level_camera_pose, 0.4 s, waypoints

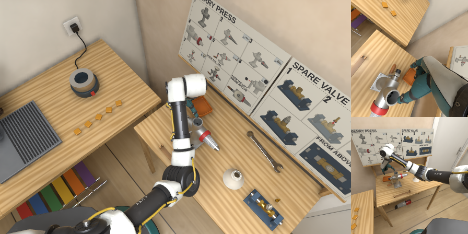R 52 899 503, 29 94 -19, -53 32 79, 64, tips 15 -7 124, 15 100 125, 6 44 74, -10 40 66, -21 39 60. Base. Camera 1968, 0 89 46, 100 0 0
R513725376529594481447532579064t500500500i500500500m500500500r500500500l500500500 B500500500

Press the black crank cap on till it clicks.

R515728372511599487436517575064 B501500500
